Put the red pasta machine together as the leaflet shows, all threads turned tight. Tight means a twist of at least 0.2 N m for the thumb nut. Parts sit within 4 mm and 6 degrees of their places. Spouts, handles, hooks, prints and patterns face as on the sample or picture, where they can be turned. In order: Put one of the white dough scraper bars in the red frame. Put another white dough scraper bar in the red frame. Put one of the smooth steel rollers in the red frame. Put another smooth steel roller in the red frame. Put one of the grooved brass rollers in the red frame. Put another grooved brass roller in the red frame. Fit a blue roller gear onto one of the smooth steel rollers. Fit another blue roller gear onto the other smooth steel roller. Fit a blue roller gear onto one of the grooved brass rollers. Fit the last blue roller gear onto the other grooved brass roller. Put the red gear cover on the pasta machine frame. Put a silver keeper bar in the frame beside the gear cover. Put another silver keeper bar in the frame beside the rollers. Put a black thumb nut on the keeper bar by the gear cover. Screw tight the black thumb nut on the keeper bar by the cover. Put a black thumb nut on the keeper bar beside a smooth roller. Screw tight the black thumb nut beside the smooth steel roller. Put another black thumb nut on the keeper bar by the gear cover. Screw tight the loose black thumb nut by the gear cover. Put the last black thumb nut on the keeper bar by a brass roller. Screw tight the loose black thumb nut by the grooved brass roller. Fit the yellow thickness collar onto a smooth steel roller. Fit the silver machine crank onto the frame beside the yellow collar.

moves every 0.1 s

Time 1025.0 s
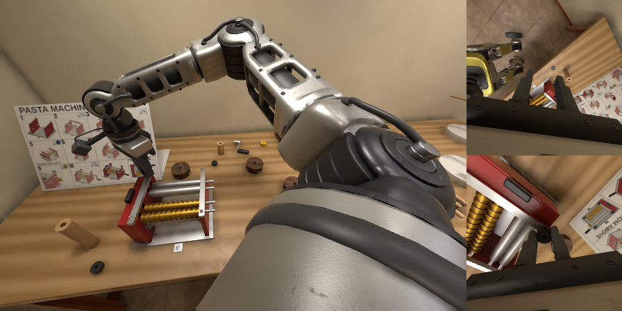C542 R436584325500600500421500562024e504510340 L403515233500600500433500574037e403489167 E448542

R501500501500549500500
R501500501500531500500
R501500501500512500500
hold
hold
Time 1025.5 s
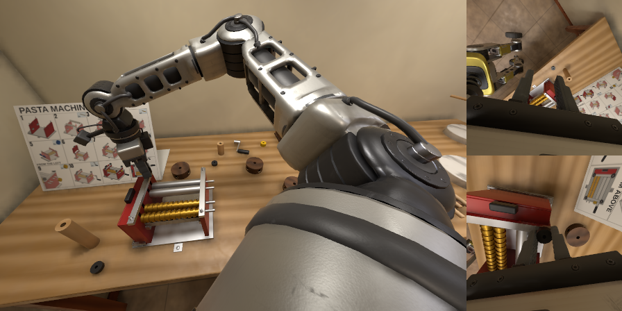C542 R435584325500600500450500587024e504509340 L403515233500600500433500574037e403489167 E448542

R501500501500498500510
R501500501500494500500
R501500500500475500500e500500500
R500500499500455500500
R500500499500445500500
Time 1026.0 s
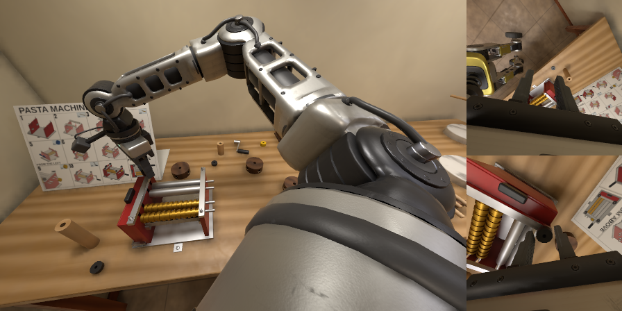C542 R436584325500600500417500556034e504510340 L403515233500600500433500574037e403489167 E448542

R500500500500443500500
R500500500500443500500
R500500501500443500500
R500500501500443500500e501503501
R500500500500444500500
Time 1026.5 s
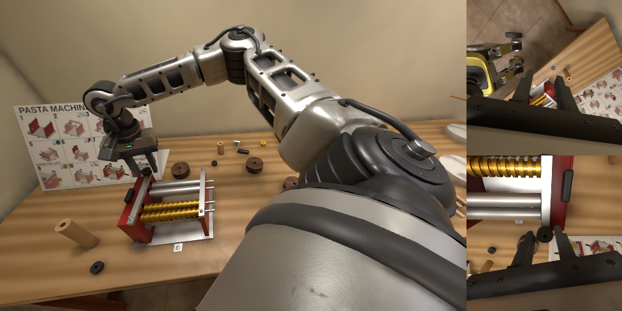C542 R436584325500600500406500465034e504513341 L403514233500600500433500574037e403489167 E448542

R500500499500444500500
R500500500500443500500
R500500500500443500500
R500500500500443500500e501503501
R500500500500443500500
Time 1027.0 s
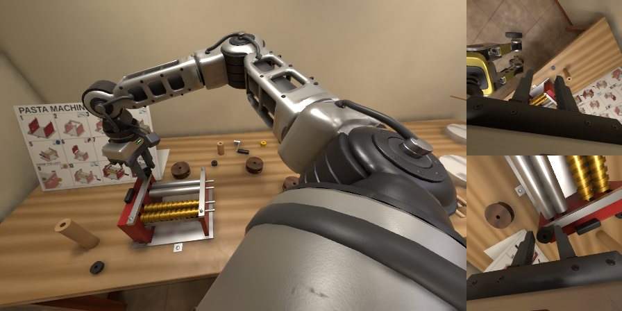C542 R436584325500600500495500400034e505516341 L403514233500600500433500574037e403489167 E448542

R500500500500446500500
R500501500500459500500
R500500500500473500500
R500500500500480500500
R500500500500482500500e501498500
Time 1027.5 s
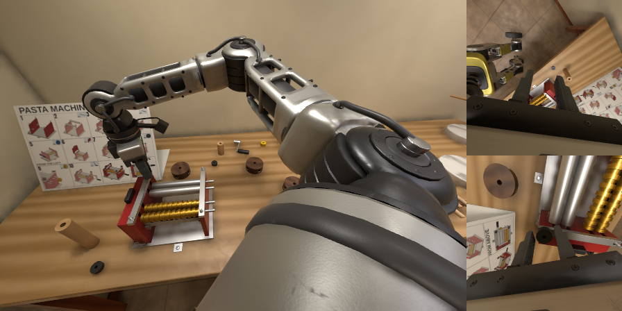C542 R436584325500600500554500416034e505517342 L403515233500600500433500574037e403489167 E448542

R500500500500482500500
R500500500500479500500
R500500500500466500500
R500500500500452500500
R500500500500445500500
